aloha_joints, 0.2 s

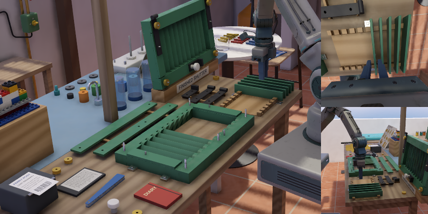R joints 16 43 -27 94 24 49 -63, 510 -315 876, 0 0 -100, 17 -98 0, 18. Torso joints 498. Base. Camera -575 1304 1608, 66 -64 -40, -72 -69 -6
[0.287, 0.746, -0.466, 1.644, 0.414, 0.853, -1.096, 0.16, 0.498, 0.000, 0.000, 0.000]

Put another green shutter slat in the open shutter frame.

[0.281, 0.789, -0.463, 1.626, 0.440, 0.836, -1.100, 0.16, 0.498, 0.000, 0.000, 0.000]
